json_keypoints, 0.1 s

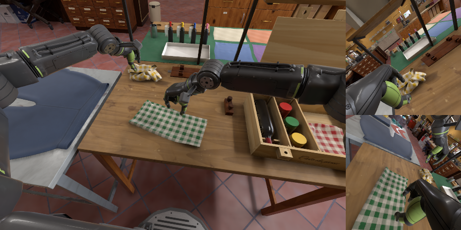R 498 60 87, -2 2 -100, 48 88 1, 31, tips 15 15 125, 15 79 125, 7 44 75, -10 40 66, -21 39 60. L 680 258 155, 21 -7 -98, -97 7 -21, 21, tips 15 -22 125, 15 -72 125, 7 -44 75, -9 -41 66, -21 -40 59. Base. Head 8 50. Camera 100 12 530, 63 9 -77, 14 -99 0
{"right": {"points": [500.5, 57.6, 206.8, 485.7, 37.4, 86.6, 510.3, 82.6, 87.0], "thumb": [14.8, 14.7, 124.6], "index": [14.7, 78.9, 125.2], "middle": [6.6, 43.6, 74.5], "ring": [-9.8, 40.2, 65.8], "little": [-21.4, 39.3, 59.6]}, "left": {"points": [654.4, 265.7, 271.9, 659.4, 259.4, 150.4, 699.7, 256.5, 159.2], "thumb": [15.1, -21.6, 124.6], "index": [14.8, -72.3, 125.3], "middle": [6.6, -43.7, 74.6], "ring": [-9.5, -40.5, 65.9], "little": [-21.0, -39.5, 59.3]}, "base": [0.0, 0.0, 0.000], "head": [0.141, 0.873]}

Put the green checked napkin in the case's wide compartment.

{"right": {"points": [496.6, 71.2, 190.9, 486.9, 48.9, 70.6, 504.5, 97.2, 71.2], "thumb": [14.9, 14.5, 124.6], "index": [14.7, 79.1, 125.2], "middle": [6.6, 43.6, 73.9], "ring": [-10.0, 40.8, 65.5], "little": [-21.2, 39.3, 59.7]}, "left": {"points": [654.4, 265.6, 272.0, 659.4, 259.2, 150.5, 699.7, 256.4, 159.3], "thumb": [15.3, -21.4, 124.6], "index": [14.7, -72.5, 125.3], "middle": [6.6, -43.6, 74.6], "ring": [-9.5, -40.5, 65.6], "little": [-20.8, -39.5, 59.3]}, "head": [0.142, 0.873]}
